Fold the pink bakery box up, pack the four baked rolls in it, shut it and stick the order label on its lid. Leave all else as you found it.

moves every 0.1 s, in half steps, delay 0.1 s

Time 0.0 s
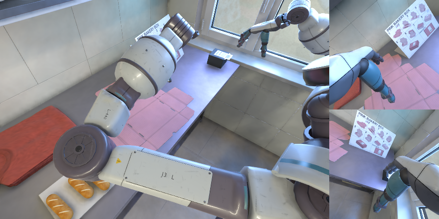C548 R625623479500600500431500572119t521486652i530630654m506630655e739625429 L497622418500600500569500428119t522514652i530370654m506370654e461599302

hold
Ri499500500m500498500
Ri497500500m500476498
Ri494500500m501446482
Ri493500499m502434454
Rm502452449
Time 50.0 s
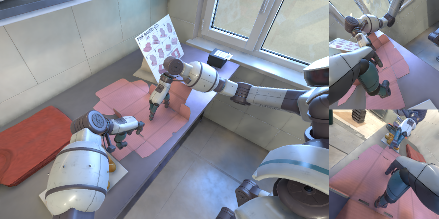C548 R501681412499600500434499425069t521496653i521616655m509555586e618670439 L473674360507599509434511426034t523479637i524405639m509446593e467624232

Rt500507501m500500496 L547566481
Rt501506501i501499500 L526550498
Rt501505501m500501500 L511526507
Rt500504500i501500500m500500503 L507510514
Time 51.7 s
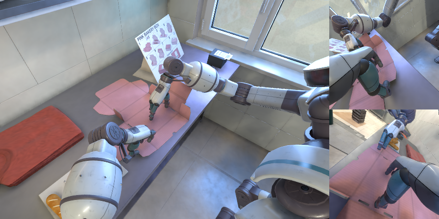C548 R501681412499600500434499425070t521495653i521615655m509554585e618670439 L484681358507599509434511426035t525481639i524405639m509446593e470625226

Rt500509502i500497501m500500496 L513462521
Rt500507501i500499500m500501498 L520462529e489492521
Rm500501500 L526464534t498493497
Rt501510501i501497500 L531472542
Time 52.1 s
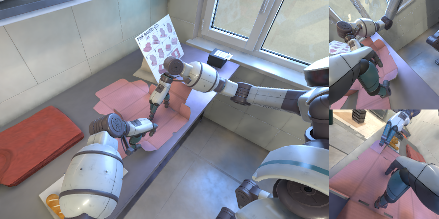C548 R501681412499600499434499425070t521494653i521615655m509555581e618671439 L487672361507599509434511426032t524478637i524405639m509446593e469623228

Rt501509501i501497500 L533480544
Rt501507501i501499500 L535492546t499498500
Rt500505501i500499501m500499501 L535502546t499499501
Ri500500501m500499503 L533510546t500501502
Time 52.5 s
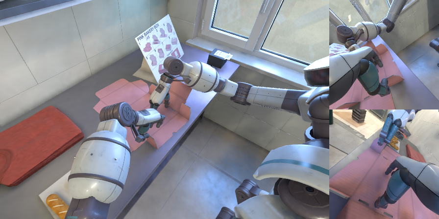C548 R501681412499600500434499425070t521495653i521616655m509555581e618670439 L494668370507599508434511426029t522474635i524405639m509446593e466625236

Rt500504501i500501500m500499504 L531518542t500502502
Rm500500504 L528528536t499502502e494514534
Rt500506501i500499500m500500503 L524534530t499502502
Rt500505501i501500500 L520536527t500502501
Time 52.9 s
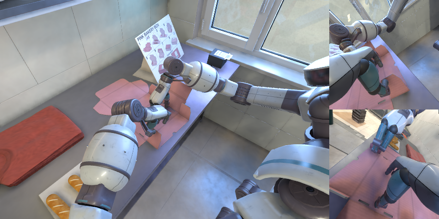C548 R501681412499600500434499425070t521495653i521616655m509554586e618670439 L501672378508599509434511426031t522477638i524405639m509446593e464629245

Ri500501500 L516540523t500502501
Rt500504501 L511542517t501502500
Ri500502500m500500501 L500522506
Rm500500502 L481470485t502501499
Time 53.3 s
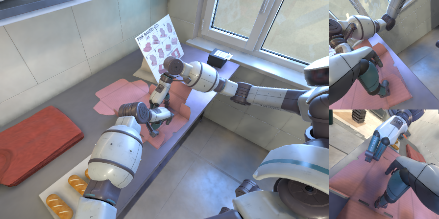C548 R501681412499600500434499425069t521495653i521616655m509554587e618670439 L505679381508599509434512426033t522479638i524405639m509446593e464633249

Ri500501500 L462428466
Rt500507501i500498500m500500499 L451418457e501454454
Rt500509501i500496500m500500496 L441440456e503458456
L421468457e507470455
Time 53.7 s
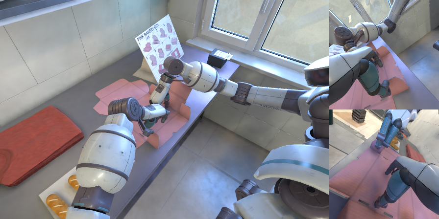C548 R501681412499600500434499425069t521495653i521615655m509554588e618670439 L497665374507599510434512426034t524479638i524405639m509446593e464627243

Rt501508501i501497501m500500496 L405494456e511484455
Rt501506501i501499501m500501497 L399506455e511488461
Rm500500499 L397514463e508492473
Rt500505501i500501500m500500501 L396524481e502502496
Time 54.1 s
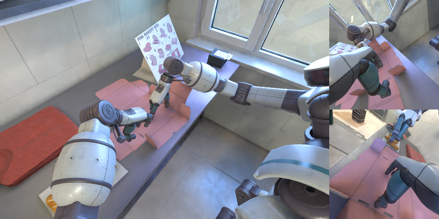C548 R501681412499600500434499425070t521495653i521615655m509555583e618670439 L478663364508599510434512426034t524479638i524405639m509446593e466622233

Rt500506501i500499500m500500503 L394534499e493510522
Rt500507501i500498500m500500501 L393540513
L393542519
Rm500500498 L393544519
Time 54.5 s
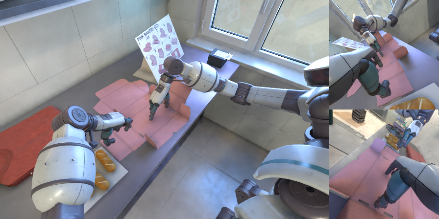C548 R501681412499600500434499425070t521495653i521616655m509555585e618670439 L456669364509599510434513426034t524479638i524405639m509446593e466624236

Rt500506501i500499500m500500499 L405550520
Rt500505501i500501500m500500501 L431564525e493524549
Rm500500502 L462568525e496520536
Rt500504501m500500503 L487548517
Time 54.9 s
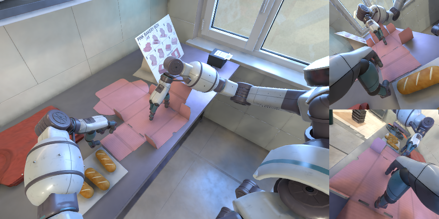C548 R501681412499600500434499425070t521495653i521616655m509555584e618670439 L439680367509599509434513426034t524479638i524405639m509446593e464630247

Ri500502500m500500503 L503526512
Ri500501500m500500503 L509510513
Rt500506501i501500500 L509508515
Rt501509501i501497500m500500499 L509506515t500500501
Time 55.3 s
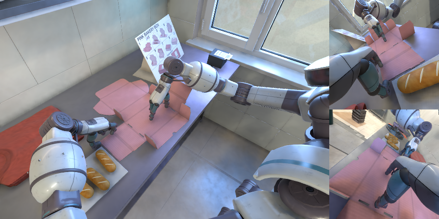C548 R501681412499600500434499425069t521495653i521615655m509555588e618670439 L439684370508599509434512426034t524479637i524405639m509446593e464632250

Rt501510501i501496500m500500496 L507506514
Rt500509501 Lt499498500
Rt500508501i500499500m500500496 Lt499496499
Rt500507501i500500501
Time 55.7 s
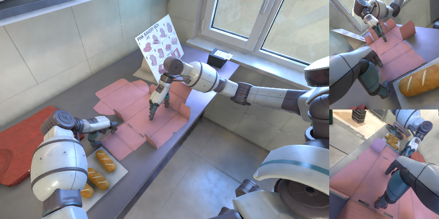C548 R501681412499600500434499425070t521494653i521615655m509555585e618670439 L440684370507599509434511426036t524482639i524405639m509446593e464632250

Rt500506501i500501500m501500500 Lt498495499
Rt500505501m500500503 L503506508
Rt501504501i501502500m500500504 L502498506t498495498
Rm500500504 L500486506t498494498
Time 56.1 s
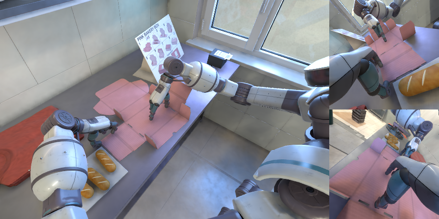C548 R501681412499600500434499425070t521494653i521615655m509554585e618670439 L440684370507599509434511426036t524481639i524405639m509446593e464632250

Ri500502500m500500503 L503474508
Rm500500503 L505464512t499494497
L507456516
L511450519e493480509
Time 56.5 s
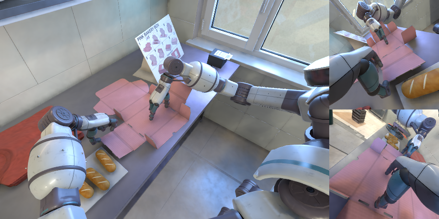C548 R501681412499600499434499425070t521495653i521615655m509554589e618670439 L440677371507599509434512426034t523479638i524405639m509446593e463630250

L518446523e493478511
L520442529e493482515
L526442534e493484520
L531442538t501502501e492484527
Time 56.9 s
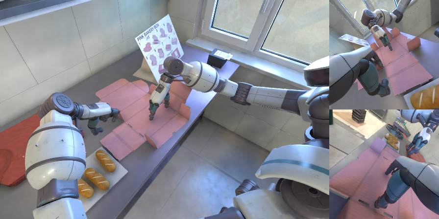C548 R501681412499600500434499425070t521495653i521616655m509554590e618670439 L444665375508599509434512426030t522475636i524405639m509446593e462626252

Ri500502500m500500501 L535444544t501504502e492484531
Rt500503501 L539450549e492488535
L544458555e493490541
Rt500505501i501500500 L546470557e493492545
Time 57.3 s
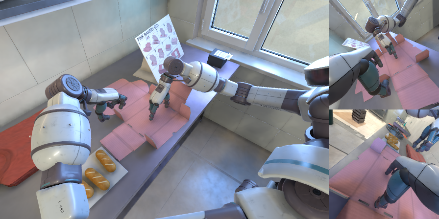C548 R501681412499600500434499425069t521495653i521615655m509554590e618670439 L453653384508599509434512426033t523478638i524405639m509446593e460623258

Rt501509501i501496500m500500497 L548480559
Rt501513502i501492501m500500496 L548492557
Rt501514501m500500496 L544502555
Rt500511501i500495501m500500496 L540516551
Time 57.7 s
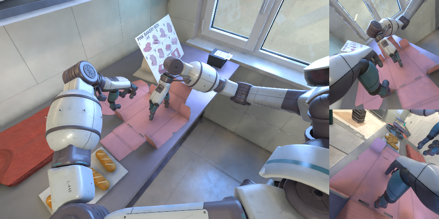C548 R501681412499600500434499425070t521495653i521615655m509555587e618670439 L463649396508599509434512426033t523479638i524405639m509446593e459622268

Rt500510501m500500496 L539530549e500510536
Rt500508501i500497500m500500496 L533520542
Rt501507501i501499500m500500497 L515480521
Rt500506501m500500499 L500454506
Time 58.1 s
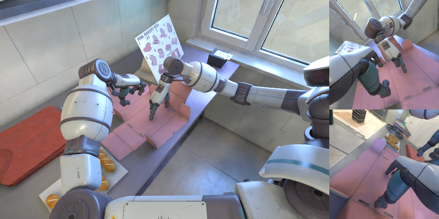C548 R501681412499600499434499425070t521495653i521616655m509555582e618670439 L471652405508599509434512426033t523479638i524405639m509446593e459624275

Rt500505501i500501500m500500502 L496468500
Rt500504501m500500504
Rm500500505
Ri500502500m500500504 L496504502
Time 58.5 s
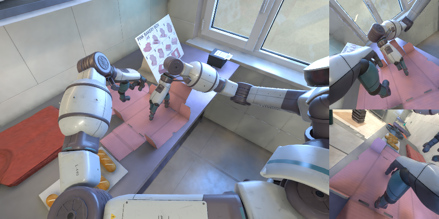C548 R501681412499600500434499425070t521495653i521616655m509554585e618671439 L471646405508599509434512426033t523479638i524405639m509446593e459622277

Rt500503501m500500503 L492506495
Rm500500503 L477516480
Rt500504501 L457528461e501504462
Rt501507501i501498500m500500501 L438540442e502506446
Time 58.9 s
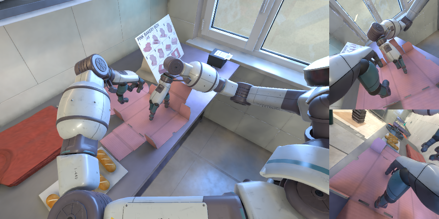C548 R501681412499600500434499425069t521495653i521616655m509554589e618670439 L468647402508599509434512426033t523479638i524405639m509446593e459623275

Rt501511501i501495500m500500496 L427548427e506510433
Ri501494501 L423552421e508510433
Rt500510501i500496501m500500496 L423550421500502500500e508506441
Rt500508501i500498501m500500496 L425550423e509506447
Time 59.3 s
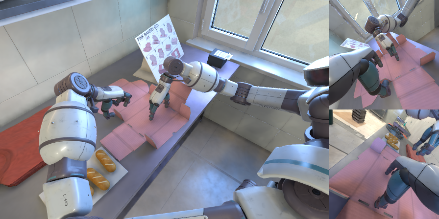C548 R501681412499600500434499425070t521495653i521616655m509554586e618670439 L454657386508599510434513426033t523479638i524405639m509446593e460624262

Rt500506501i500499500 L427554427e509506453
Rt500505501i501500500m500500499 L436558436e508508463
Rm500500502 L451564453e506512476
Rt500504501i500501500m500500503 L474574476e505520490
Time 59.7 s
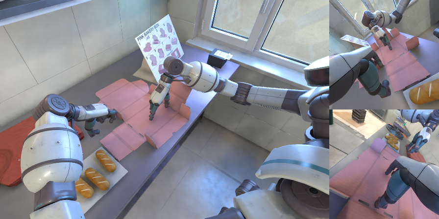C548 R501681412499600500434499425070t521495653i521616655m509554583e618670439 L440668371508599510433513427033t523479638i524405639m509446593e462626251

Ri500502500m500500504 L490576495498500500500e506522498
Rm500500504 L496564502
L498546504
Rt500505501i501500500 L500534504
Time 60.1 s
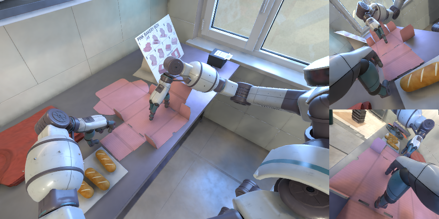C548 R501681412499600500434499425070t521495653i521616655m509554588e618670439 L438681369508599509433512427033t523479638i524405639m509446593e463630250

Rt500507501i500498500m500500499 L502524506
Rt500508501m500500497 L505512508
Rt500507501m500500496 L505504510t499500500
Rt501506501i501499500 L507504512
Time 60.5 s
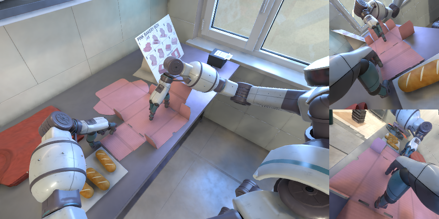C548 R501681412499600500434499425070t521495653i521616655m509554586e618670439 L439684370508599509433512427033t523479638i524405639m509446593e464632250

Rt501505501i501500500 L507504514
Ri501501500m500500501 L505506512t501500500
Rt500504501m500500502 L505506512t501499500
Ri500502500m500500503
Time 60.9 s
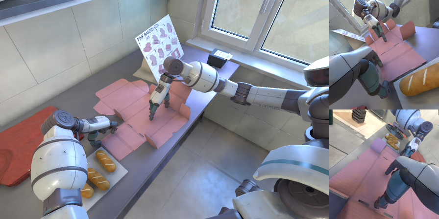C548 R501681412499600500434499425070t521494653i521615655m509554585e618670439 L440684371507599509433512426035t523481638i524405639m509446593e464632251

Rm500500503 Lt501497499
Rm500500503 L505508508t500496499
hold
L505504508t500495498
Rt500505501i500501500 L502498506
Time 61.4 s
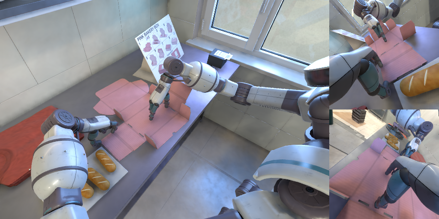C548 R501681412499600499434499425070t521494653i521615655m509554589e618670439 L440684371507599509433511427036t523481639i524405639m509446593e464632251

Rm500500499 L502486506
Rt500506501 L505474508t501494497
Rt500507501i501500500m500500498 L507464512e494482504
Ri501499500m500500497 L509458513
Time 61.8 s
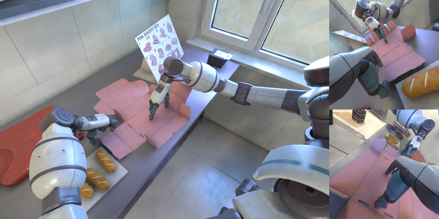C548 R501681412499600499434499425070t521495653i521615655m509554589e618670439 L440680371507599509433512427034t523479638i524405639m509446593e463631251

Rm500500497 L513452517
Ri500499500 L518446523
Rt500505501i500500501 L518452523
Ri500501500m500500501 L509476515t501498500
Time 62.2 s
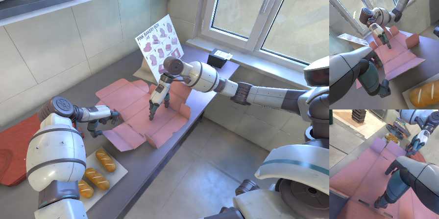C548 R501681412499600500434499425070t521495653i521616655m509554585e618670439 L443669374508599509433512427032t523477636i524405639m509446593e462628252

Rt500504501m500500502
Rt501506501i501499500
Rt501509501i501496501m500500499 Lt500498500
Rt500508501i500497501m500500496 L502498506
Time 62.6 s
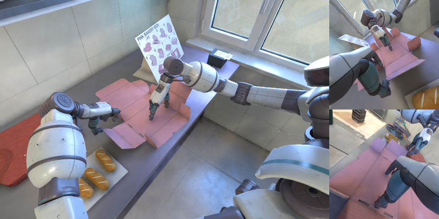C548 R501681412499600500434499425070t521495653i521615655m509554587e618670439 L443667375508599509433512427033t524478637i524405639m509446593e462627253

Ri500498500 L513476517
Rt500507501 L524454530t501498500e493482518
Rt500508501 L535444544e492480527
Rt500507501i500499500 L541446549t501498501e492486533
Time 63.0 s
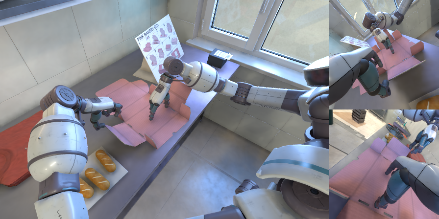C548 R501681412499600499434499425070t521495653i521615655m509554583e618670439 L447660379508599509433512427033t523479637i524405639m509446593e461625255

Rt500506501i501500500m500500501 L546456553e493490539
Rt501505501i501500500m500500502 L548466557e493490543
Ri500501500m500500503 L548476559
Rt500504501m500500503 L548488557
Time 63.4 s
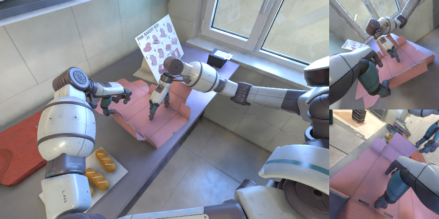C548 R501681412499600500434499425070t521495653i521616655m509554585e618670439 L457651390508599509433512427033t524478638i524405639m509446593e460622263

Ri500502500m500500503 L546500555
Rm500500503 L542512551t500499500
Rm500500503 L539526549t500500499e500508534
Rt500503500 L539526545
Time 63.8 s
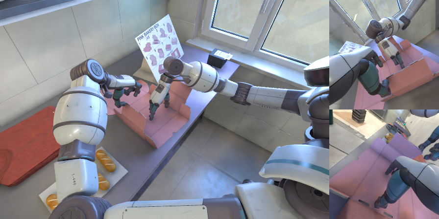C548 R501681412499600500434499425070t521495653i521616655m509554588e618670439 L467651401508599509433512427032t524477638i524405639m509446593e459624272

L528492522t500501500
Rm500500501 L518456497
Rt500503501 L507458489
hold
